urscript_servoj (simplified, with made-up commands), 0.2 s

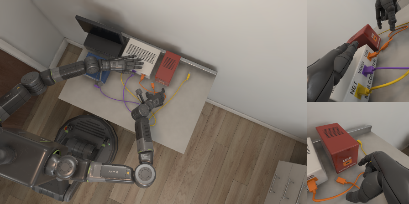R joints 80 79 -98 107 -147 49 -58, 511 -442 70, 44 30 -85, 56 -83 0, 51, tips 15 3 125, 15 95 126, 6 44 74, -10 40 66, -21 39 59. L joints 67 -11 -70 46 70 -29 -22, 582 -249 68, 26 -34 -91, -38 83 -42, 29, tips 55 -104 75, 26 -143 97, 4 -153 102, -18 -145 97, -40 -123 85. Torso joints 314. Base. Camera 271 -523 1363, 14 5 -99, 35 -94 0
right: servoj([1.3913, 1.3829, -1.7104, 1.8700, -2.5627, 0.8544, -1.0206])
right: rq_move(118)
right: set_thumb([0.015, 0.003, 0.125])
right: set_index([0.015, 0.095, 0.126])
right: set_middle([0.006, 0.044, 0.074])
right: set_ring([-0.010, 0.040, 0.066])
right: set_little([-0.021, 0.039, 0.059])
left: servoj([1.1620, -0.1875, -1.2198, 0.8115, 1.2168, -0.5007, -0.3792])
left: rq_move(177)
left: set_thumb([0.055, -0.104, 0.075])
left: set_index([0.026, -0.143, 0.097])
left: set_middle([0.004, -0.153, 0.102])
left: set_ring([-0.018, -0.145, 0.097])
left: set_little([-0.040, -0.123, 0.085])
set_torso([0.314])
set_base([0.000, 0.000, 0.0000])

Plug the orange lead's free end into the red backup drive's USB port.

right: rq_move(152)
right: set_thumb([0.015, 0.013, 0.125])
right: set_index([0.015, 0.084, 0.126])
right: set_middle([0.006, 0.043, 0.074])
right: set_ring([-0.010, 0.040, 0.067])
left: rq_move(176)
left: set_thumb([0.055, -0.103, 0.075])
left: set_middle([0.004, -0.154, 0.102])
left: set_ring([-0.018, -0.145, 0.098])
set_base([0.000, 0.000, -0.0001])
